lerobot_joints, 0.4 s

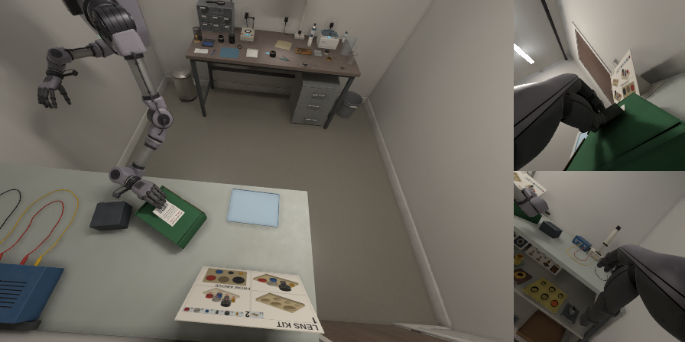R joints -20 24 125 69 -50 -49, 392 -187 174, 32 39 -87, 55 67 50, 92, tips 15 -7 124, 25 100 126, 5 100 125, -16 100 122, -39 98 105. L joints 0 21 59 -60 -91 118, 301 640 113, -22 72 -66, 18 -63 -75, 0, tips 15 -41 124, 21 -54 125, 5 -54 126, -11 -49 121, -29 -50 110. Torso joints 739. Base. Camera 233 1112 938, -40 -33 -86, -72 69 7
{"right_j1.pos": -19.6, "right_j2.pos": 24.2, "right_j3.pos": 124.8, "right_j4.pos": 68.9, "right_j5.pos": -50.4, "right_j6.pos": -49.3, "right_grip.pos": 96, "right_thumb_x.pos": 15.2, "right_thumb_y.pos": -7.0, "right_thumb_z.pos": 124.2, "right_index_x.pos": 25.3, "right_index_y.pos": 99.6, "right_index_z.pos": 125.5, "right_middle_x.pos": 5.0, "right_middle_y.pos": 100.5, "right_middle_z.pos": 125.4, "right_ring_x.pos": -15.6, "right_ring_y.pos": 100.4, "right_ring_z.pos": 121.8, "right_little_x.pos": -38.9, "right_little_y.pos": 98.1, "right_little_z.pos": 105.2, "left_j1.pos": 0.1, "left_j2.pos": 21.4, "left_j3.pos": 58.8, "left_j4.pos": -59.8, "left_j5.pos": -91.3, "left_j6.pos": 118.4, "left_grip.pos": 0, "left_thumb_x.pos": 15.1, "left_thumb_y.pos": -41.1, "left_thumb_z.pos": 123.7, "left_index_x.pos": 21.0, "left_index_y.pos": -53.6, "left_index_z.pos": 124.7, "left_middle_x.pos": 5.0, "left_middle_y.pos": -53.5, "left_middle_z.pos": 125.5, "left_ring_x.pos": -11.0, "left_ring_y.pos": -49.2, "left_ring_z.pos": 121.1, "left_little_x.pos": -28.7, "left_little_y.pos": -50.1, "left_little_z.pos": 109.7, "t1.pos": 739.0, "forward.pos": 0.0, "left.pos": 0.0, "turn_left.pos": 0.0}

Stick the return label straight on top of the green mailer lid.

{"right_j1.pos": -19.6, "right_j2.pos": 24.1, "right_j3.pos": 124.8, "right_j4.pos": 68.9, "right_j5.pos": -50.4, "right_j6.pos": -49.3, "right_grip.pos": 96, "right_thumb_x.pos": 15.1, "right_thumb_y.pos": -6.9, "right_thumb_z.pos": 124.3, "right_index_x.pos": 25.5, "right_index_y.pos": 100.1, "right_index_z.pos": 125.7, "right_middle_x.pos": 5.0, "right_middle_y.pos": 100.7, "right_middle_z.pos": 125.4, "right_ring_x.pos": -15.8, "right_ring_y.pos": 100.2, "right_ring_z.pos": 121.9, "right_little_x.pos": -39.4, "right_little_y.pos": 98.7, "right_little_z.pos": 105.0, "left_j1.pos": -3.6, "left_j2.pos": 25.6, "left_j3.pos": 70.1, "left_j4.pos": -45.9, "left_j5.pos": -91.2, "left_j6.pos": 112.3, "left_grip.pos": 2, "left_thumb_x.pos": 15.0, "left_thumb_y.pos": -38.6, "left_thumb_z.pos": 123.7, "left_index_x.pos": 21.1, "left_index_y.pos": -57.3, "left_index_z.pos": 124.6, "left_middle_x.pos": 5.0, "left_middle_y.pos": -56.8, "left_middle_z.pos": 125.4, "left_ring_x.pos": -11.0, "left_ring_y.pos": -52.6, "left_ring_z.pos": 121.1, "left_little_x.pos": -29.3, "left_little_y.pos": -53.5, "left_little_z.pos": 109.7, "t1.pos": 739.0, "forward.pos": 0.0, "left.pos": 0.1, "turn_left.pos": 0.0}
